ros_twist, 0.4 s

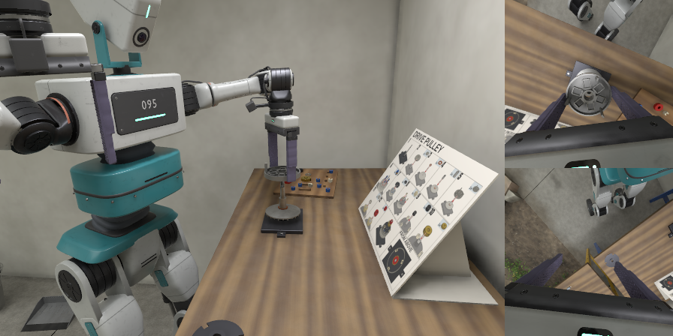R 320 -339 1160, 0 1 -100, 44 90 1, 128. L 397 236 983, 0 0 -100, -76 65 0, 105. Camera 765 -570 1273, -48 83 -30, 87 49 -5

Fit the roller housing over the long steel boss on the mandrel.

right_twist: {linear: {x: 0.000, y: 0.000, z: 0.000}, angular: {x: 0.00, y: 0.00, z: 0.00}}
right_gripper: {position: 0.128}
left_twist: {linear: {x: 0.000, y: 0.001, z: -0.100}, angular: {x: 0.00, y: 0.00, z: 0.00}}
left_gripper: {position: 0.092}
